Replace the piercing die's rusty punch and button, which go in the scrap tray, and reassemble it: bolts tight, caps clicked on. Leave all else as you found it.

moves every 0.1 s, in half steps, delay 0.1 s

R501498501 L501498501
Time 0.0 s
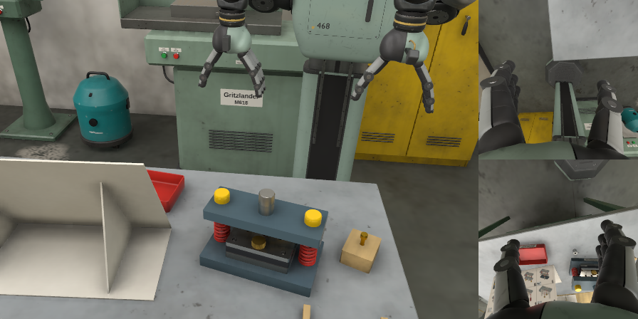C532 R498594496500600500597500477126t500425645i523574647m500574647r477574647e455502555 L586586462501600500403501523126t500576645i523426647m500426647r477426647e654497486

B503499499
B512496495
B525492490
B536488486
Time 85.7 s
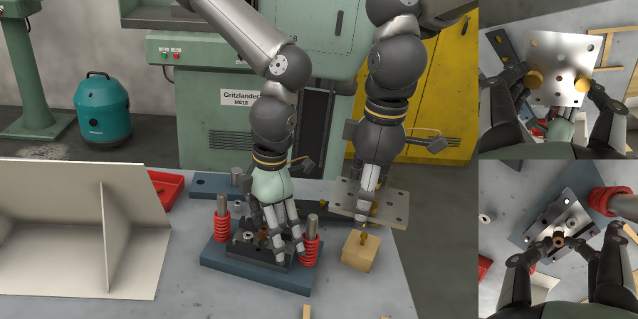C532 R517626406500600500552500415015t500483644i523584643m500516646r477581644e482529469 L557601395500600500466500406089t500554645i523448647m500448646r477448647e617511436

R500404506
R502396504
R491396510500492500500
R476404521500474500500e497436530
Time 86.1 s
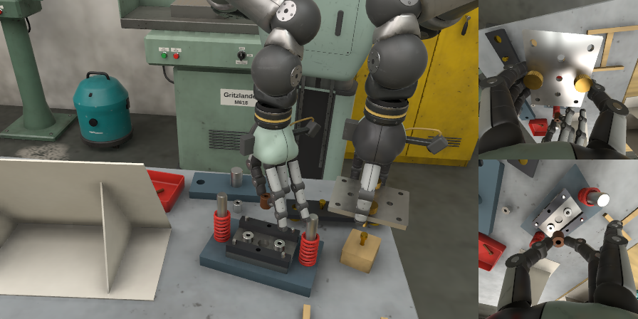C532 R516605407500600500554500416015t500483644i523584643m500516646r477580644e483517474 L557601395500600500466500406089t500554645i523448647m500448646r477448647e617511436

R452436535500452500500e472440537
R432484549503432500500e442462537
R419520556503420500500e428480535
R416534557501418499500e428486538
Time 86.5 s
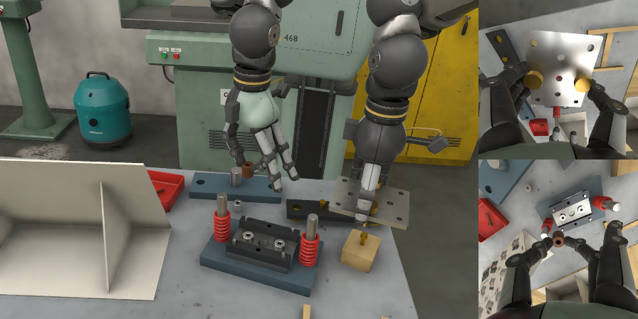C532 R503599415500600500587500450015t500483644i523584643m500516646r477580644e471506483 L557601395500600500466500406089t500554645i523448647m500448646r477448647e617511436

R421536558501416499500
R422536559501416499500e428506535
R424534558500418500500e422522532
R421536558500416500500e420534532
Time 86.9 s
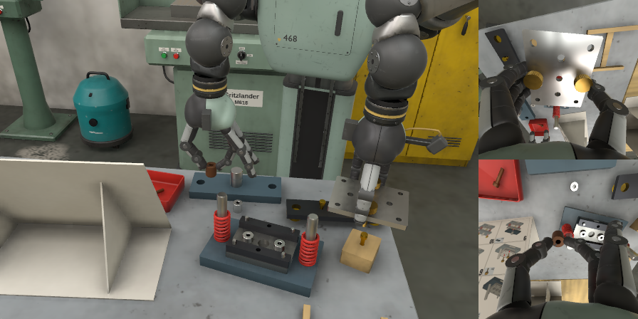C532 R486608427500600500599500510015t500483644i523584643m500516646r477580645e455507492 L557601395500600500466500406089t500554645i523448647m500448646r477448647e617511436

R423534555500416500500e425538535
R423536555501416499500e430536539
R421536558500414500500e437534543
R422536556500414500500e437538546
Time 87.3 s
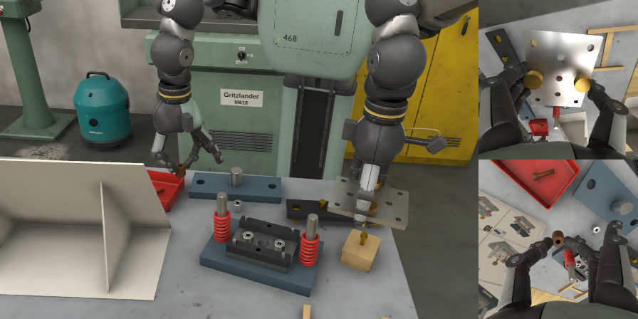C532 R469616438500600500574500567015t500483644i523584643m500516646r477580645e438514502 L556601395500600500466500406089t500554645i523448647m500448646r477448647e617511436

R425536556500416500500e443538548
R423534555500416500500e446540551
R425534553500416500500e452538553
R423536555500416500500e456540555
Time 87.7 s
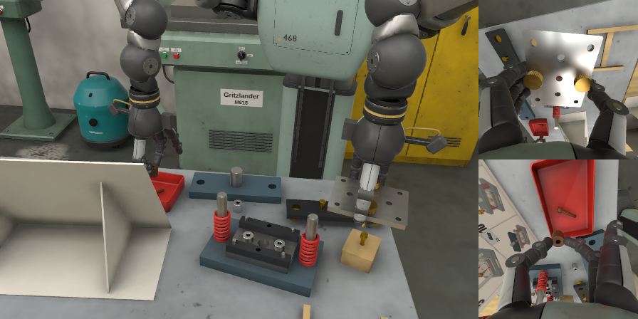C532 R452624450501600500520500598015t500483644i523584643m500516646r477580645e426522514 L556601395500600500466500406089t500554645i523448647m500448646r477448647e617511436

R429532552500422500500e464532551
R443526543500434500500e471534541
R463516529499454501500e482528526
R484506515500480500500e493516507
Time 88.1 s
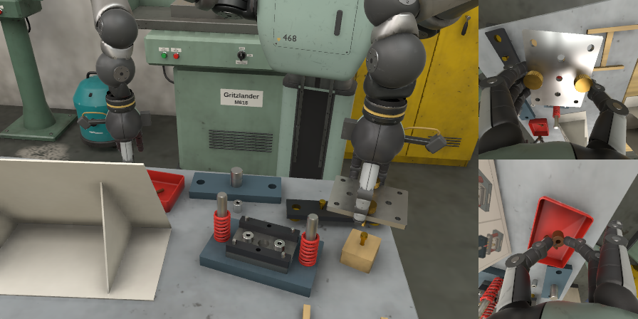C532 R439630459501600500472500596015t500483644i523584643m500516646r477580645e419529524 L556601395500600500466500406089t500554645i523448647m500448646r477448647e617511436

hold
hold
R504498501499500501500
hold
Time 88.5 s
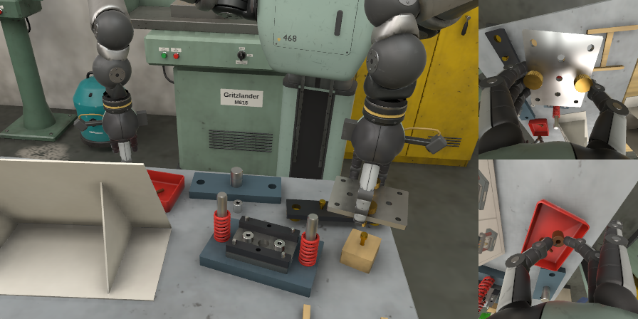C532 R438631459500600500470500595015t500483644i523584643m500516646r477580645e418530525 L556601395500600500466500406089t500554645i523448647m500448646r477448647e617511436

hold
hold
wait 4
R499522504500502500500
R497546503500504500500
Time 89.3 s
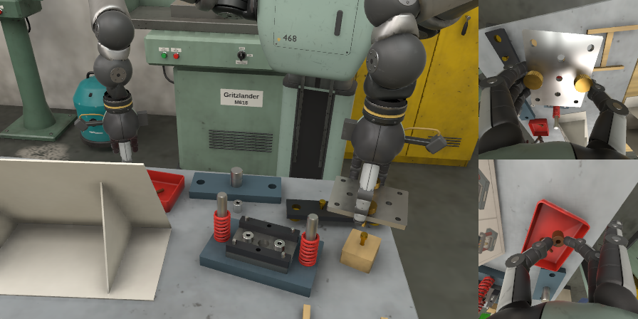C532 R438631459500600500470500595015t500483644i523584643m500516646r477580645e418531525 L556601395500600500466500406089t500554645i523448647m500448646r477448647e617511436

R497550503
R500538503e497534489
R502520504e496528496
hold
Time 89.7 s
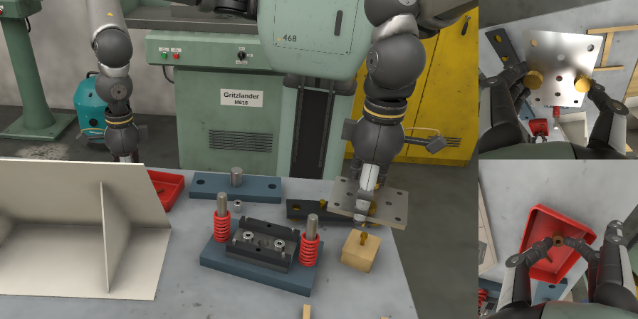C532 R437641459500600501472500596015t500483644i523584643m500516646r477580645e417537523 L556601395500600500466500406089t500554645i523448647m500448646r477448647e617511436

hold
hold
R501498501
hold
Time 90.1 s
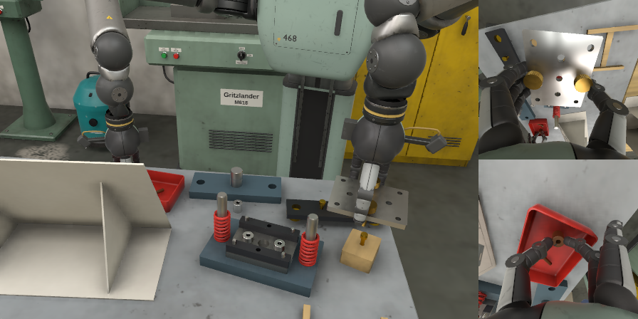C532 R437641459500600500472500596015t500483644i523584643m500516646r477580645e417537523 L556601395500600500466500406089t500554645i523448647m500448646r477448647e617511436

R503498500
R506498500
hold
hold
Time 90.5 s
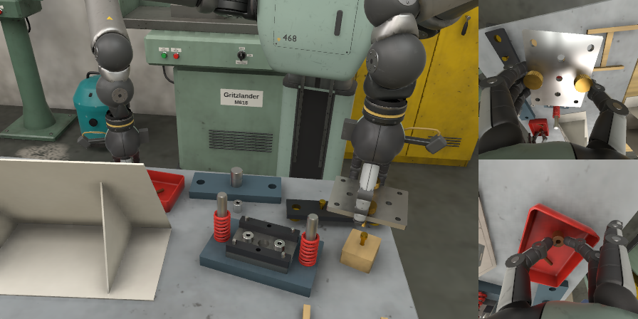C532 R438641459500600500472500596015t500483644i523584643m500516646r477580645e418537523 L556601395500600500466500406089t500554645i523448647m500448646r477448647e617511436

hold
R501498501t500509497i500503498m500486495r500499500
R501500501t500502499i500501500m500497499r500499500
Rt500499500m500501500r500501500
Rr500501500
Rt500499500
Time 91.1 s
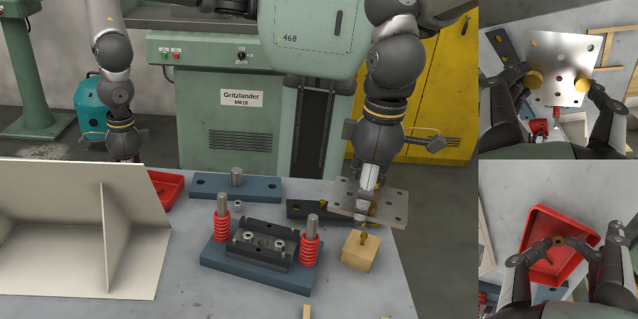C532 R438642459500600500472500596018t500481644i523584643m500518646r477580644e418537522 L556601395500600500466500406089t500554645i523448647m500448646r477448647e617511436

R500494503t500499500i500499501m500501500
R502468504t500496500i500503498m500504500r500504498
R509444502500496500500t500491500i500510493m500509500r500512493
R545452492500472500500t500492500i500514490m500507500r500516490
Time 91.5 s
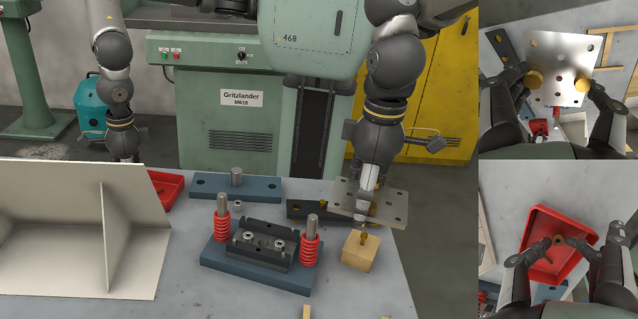C532 R438638459500600500472500596023t500479645i523584643m500520646r477582644e418535524 L556601395500600500466500406089t500554645i523448647m500448646r477448647e617511436

R584476482500444500500t500495500i500512491r500515490
R602492476501430501500i500508494e535476432
R609496475500426500500i500510492r500505495
R609498475500426500500i500509493r500504496
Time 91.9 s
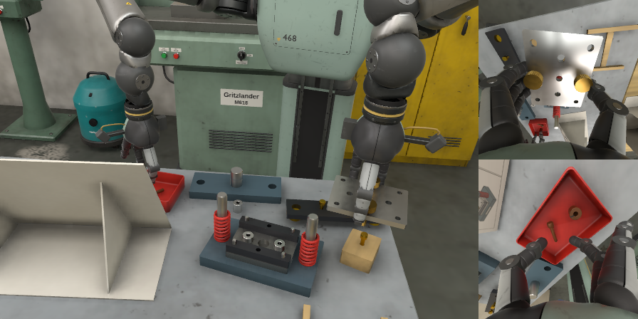C532 R455633454500600500435499576035t500473645i523594637m500526646r477598634e424530512 L556601395500600500466500406089t500554645i523448647m500448646r477448647e617511436

R608498476500426500500
R608498476500424500500i500503497r500505495
R608498476499426499500i500502498e566486427
R608498476500426497500e571486430
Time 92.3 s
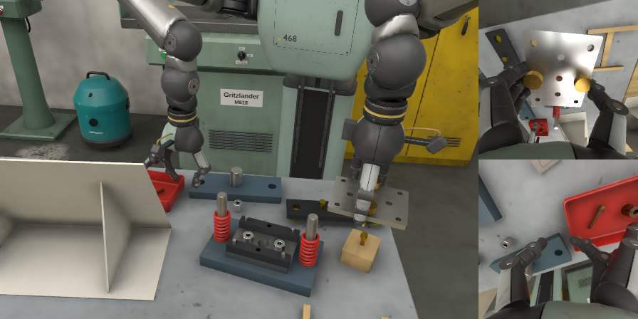C532 R479633448499600500404499529035t500473645i523601630m500526646r477597634e437527496 L556601395500600500466500406089t500554645i523448647m500448646r477448647e617511436

R604498475500428500500e576486434
R591498480500438500500
R574498483500450500500
R541498494499472499500
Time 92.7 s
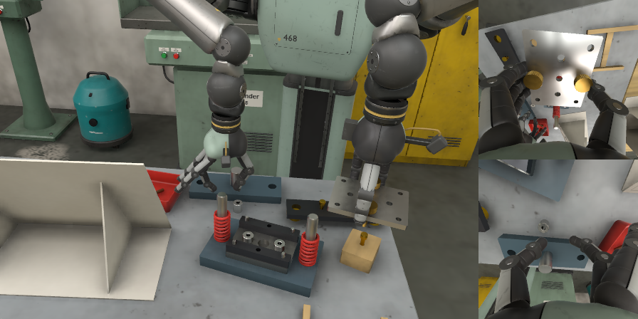C532 R501633443499600500402499480035t500473645i523602629m500526646r477598634e452524484 L557601395500600500466500406089t500554645i523448647m500448646r477448647e617511436

R513498501499490499500
hold
hold
hold
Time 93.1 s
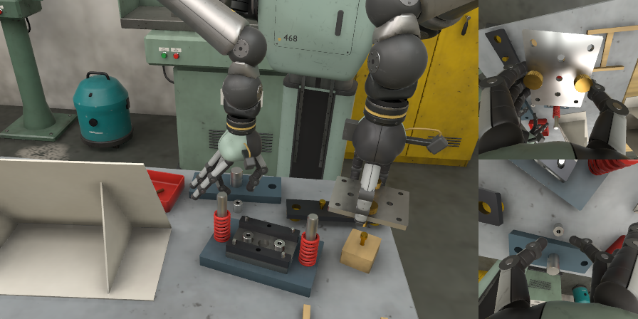C532 R504633442500600500404500471035t500473645i523602629m500526646r477598634e453524483 L556601395500600500466500406089t500554645i523448647m500448646r477448647e617511436

hold
hold
R499498504
hold
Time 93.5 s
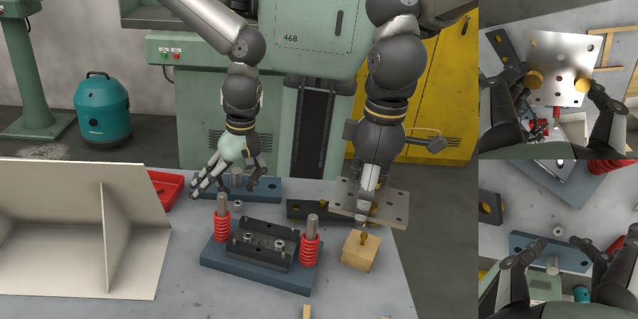C532 R504633442500600500404500471035t500473645i523602629m500526646r477598634e453524483 L557601395500600500466500406089t500554645i523448647m500448646r477448647e617511436

hold
hold
R501520501
R501544501
R501546501
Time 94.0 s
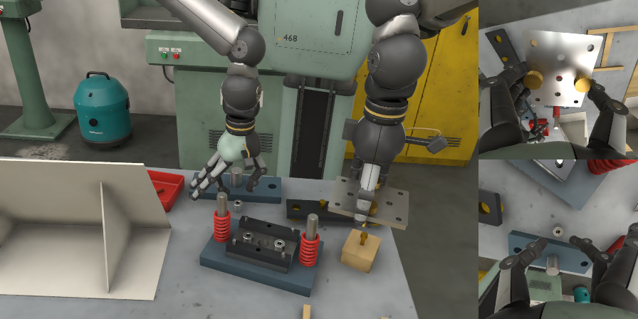C532 R504636442500600500404500472035t500473645i523602629m500526646r477598633e453528481 L557601395500600500466500406089t500554645i523448647m500448646r477448647e617511436

R500536503
R499518504
R499504504
R500498503
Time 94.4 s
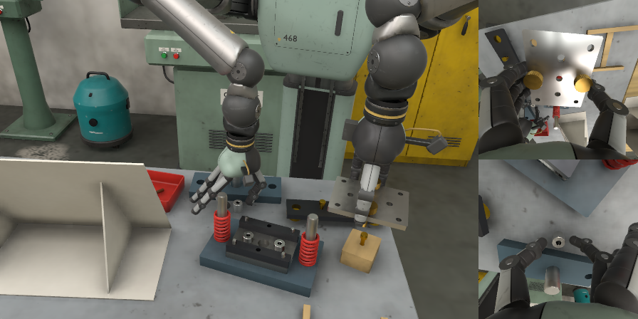C532 R504643442500600500404500472035t500473645i523602629m500526646r477598633e454531480 L556601395500600500466500406089t500554645i523448647m500448646r477448647e617511436

hold
hold
Rt500502500m500498500
Rt500505500m500495500
Rt500509500m500491500
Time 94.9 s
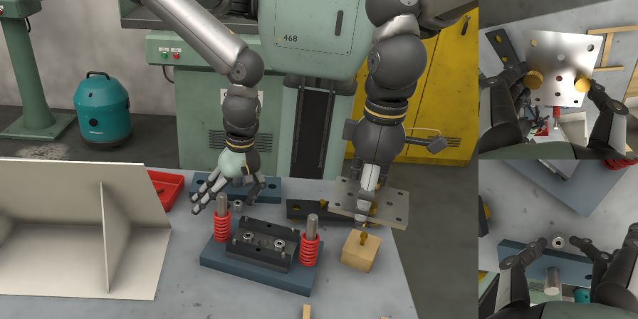C532 R504643442500600500404500472032t500474645i523602629m500524646r477598633e454531480 L556601395500600500466500406089t500554645i523448647m500448646r477448647e617511436

Rt500511500m500489500
R500500503t500501500m500498500
Rt500505498i500497502m500492497r500503497
Rt500510496i500494505m500484493r500501500
